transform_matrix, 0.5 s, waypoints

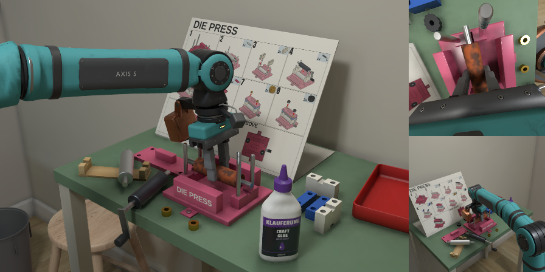R 609 -375 61, -4 -13 -99, -97 26 1, 33. Camera -274 -767 578, 82 40 -41, 43 -90 -1
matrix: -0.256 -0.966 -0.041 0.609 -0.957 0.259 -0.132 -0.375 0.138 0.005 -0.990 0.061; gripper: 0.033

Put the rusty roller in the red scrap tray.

matrix: -0.264 -0.964 -0.035 0.609 -0.955 0.266 -0.133 -0.375 0.137 -0.002 -0.991 0.161; gripper: 0.025
